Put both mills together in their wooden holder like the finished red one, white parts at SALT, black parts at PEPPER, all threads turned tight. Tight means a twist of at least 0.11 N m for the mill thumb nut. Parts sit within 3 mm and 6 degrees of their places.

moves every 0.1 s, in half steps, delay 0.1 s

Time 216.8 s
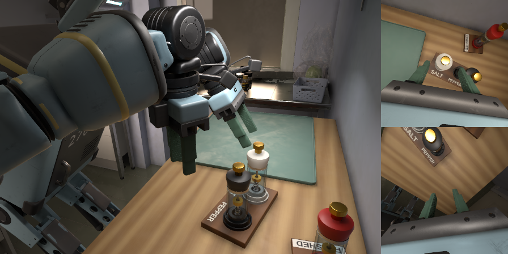C524 R492562346500600500549500413039e437530297 L529568383547586481462500407070e502536469

R507500505 L477482511498506498500
R518502514500502500500 L495500507495514492500
R538506532500504500500 L513520505492526485500
R562510552500506500500 L521538504487538477500
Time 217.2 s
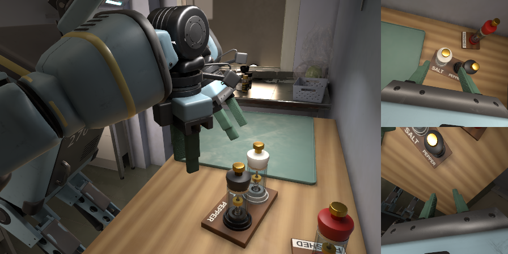C524 R495562348500600500548500412039e439530298 L525565386549583475456500410070e503534474

R582512568500506500500 L523550504481546472500
R595514578500508500500e585488581 L521556506477550472500
R600514584500510500500 L517556504473550475500e502568592
R600514584500510500500 L515556504471550477500
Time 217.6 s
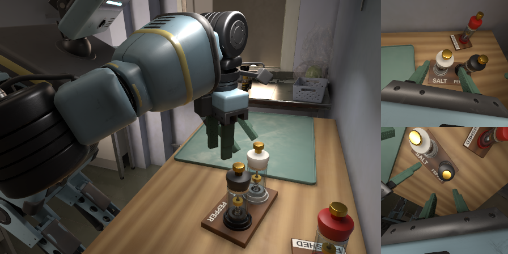C524 R513565364499600500543500410039e454529311 L530576386551568447428500430070e505546490

R593514576500508498500 L513552505470548479500
R579512564500506498500 L511554505470546483500
R559508548500506498500 L509544505474540487500
R539506530 L506532503481530492500
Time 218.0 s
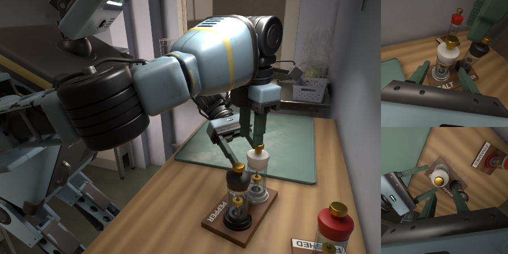C524 R531567379499600500538500408039e469528332 L533588388536547420409501459070e503560507

R520504516 L504516502488518497500
hold
R502500502
hold
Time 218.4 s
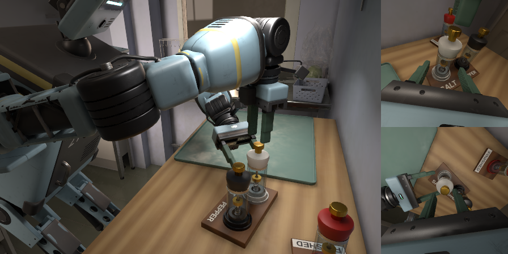C524 R534568383499600500537500407039e472529340 L533591388528541413405501470070e502562511

hold
R500506498 L503504490
R502514498 L506510477e504504477
R502526498 L510518465e506508463
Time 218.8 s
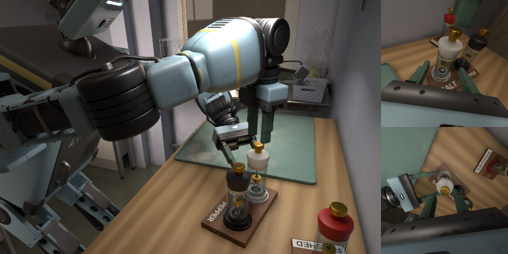C524 R535569383500600500537500407039e472529340 L534592387528541413405500470070e502562510

R502532498 L513520456e507508453
R500528500 L510518463e504510461
R500516500 L508510477e501506476
R500508500 L503506492e501504490
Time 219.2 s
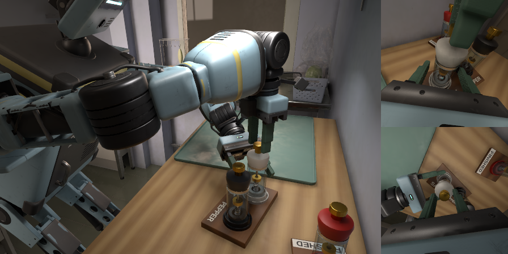C524 R535575382500600500537500407039e472532339 L536595379528541413405500470070e503563502

Le500502498
hold
hold
R500502500500500500477 L502502500500500500470
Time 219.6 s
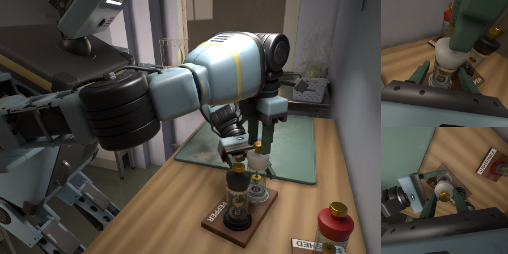C524 R535575382500600500537500407039e472532339 L536595378528541413405500470070e503564501

hold
R500500500
hold
R500500500500508500500
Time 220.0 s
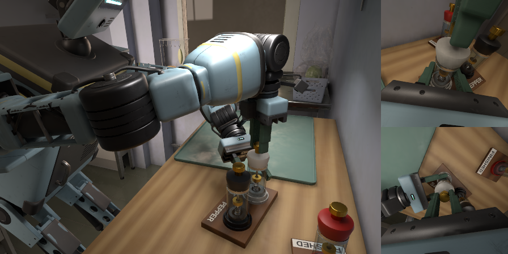C524 R535575382500600500537500407023e472532339 L536596378528541413405500470046e503564501

R500502500500550500491 L500500500500500500492
R500504500500594500500
R500504500500614500500
R500504500500616500500
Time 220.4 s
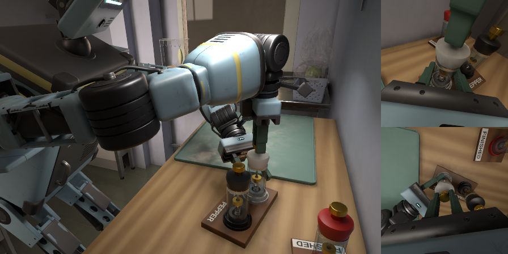C524 R535575382500600500492500400023e472532339 L536596378528541413405500470046e503564501

R500504500500618500500
R500504500500618500500
R500504500500618500500e496488498
R500504500500618498500
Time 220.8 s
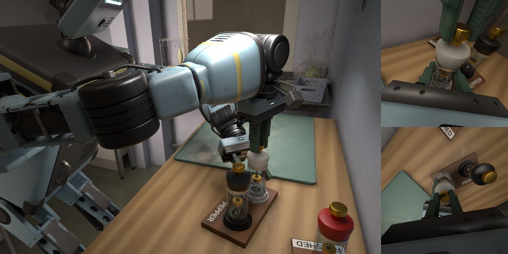C524 R535575382499600500418499442023e472532339 L536596378528541413405500470046e503564501

R500504500500618498500
R502504500500618500500
R502504500500620500500 L500500500
R500504500500620500500
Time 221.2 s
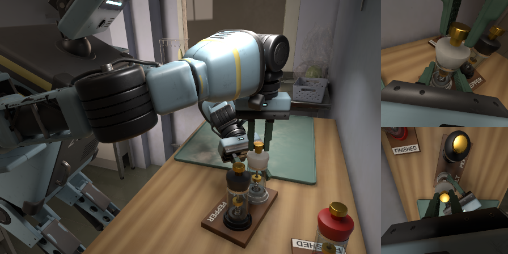C524 R535575382499600500403499526023e472529339 L536596378528541413405500470046e503564501

R500504500500618498500
R500504500500618498500
R502504500500618500500
R502504500500618500500e500490504
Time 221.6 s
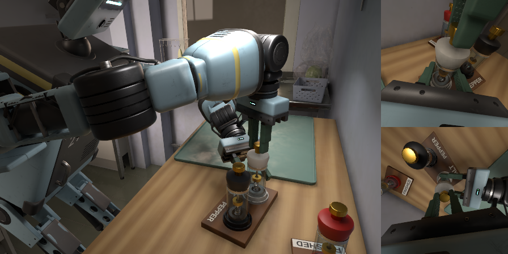C524 R535576382500600500458500591023e471528338 L536596378528541413405500470046e503564501

R500504500498618500500
R500504500498618500500
R500504500500618500500
R500504500500618500500
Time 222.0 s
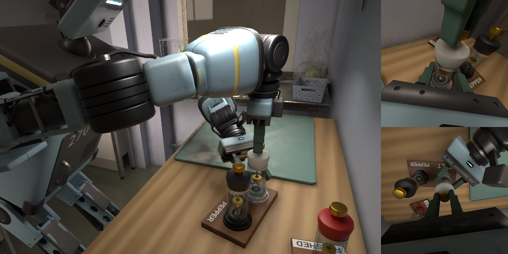C524 R535576383500600500543500590023e471526339 L536596378528541413405500470046e503564501

R500504500500618500500e498486504
R500504500500618500500
R500504500500620500500
R500504500500618500500
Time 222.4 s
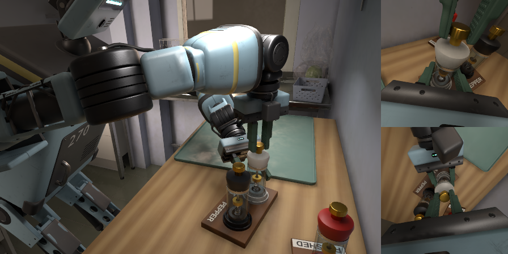C524 R535576382500600500597500525023e470524339 L536596378528541413405500470046e503564501

R500504500500618500500
R500504500500610500500
R500504500500570500500
R500504500500526500500
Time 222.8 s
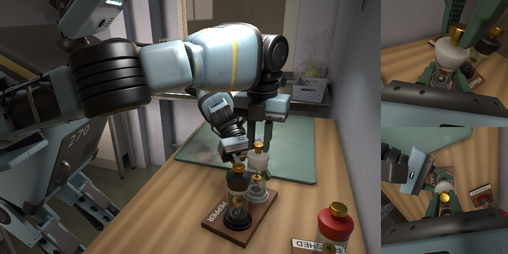C524 R535576382500600500585500447023e470522340 L536596378528541413405500470046e503564501

hold
hold
R500502500500450502512
R500500500500402502500e502508500
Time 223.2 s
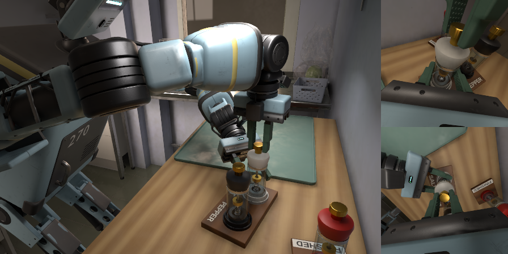C524 R535576382500600500584500445023e470521340 L536596378528541413405500470046e503564501

R500500500500382500500
R500498500500380498500
R500500500500380500500
R500500500500380500500
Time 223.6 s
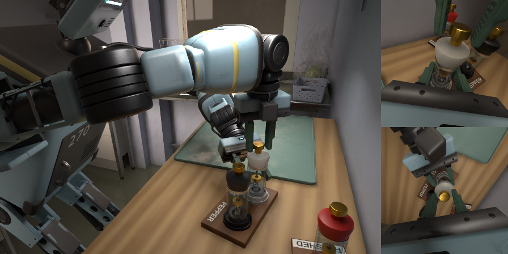C524 R535576382500600500596500528035e470523339 L536596378528541413405500470046e503564501

R500500502500382500500
R500500500500382500500
R500500500500380500500
R500500500500380500500e500500500
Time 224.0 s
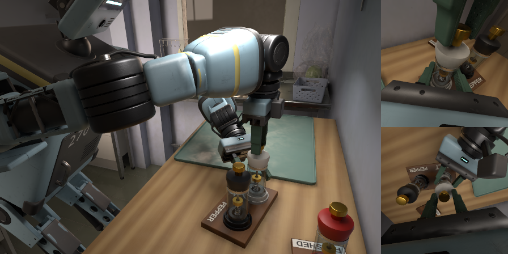C524 R535576382500600500539500592035e471526339 L536596378528541413405500470046e503564501

R500500500500382500500
R500500500500382500500
R500500500500382500500
R500500500500382500500
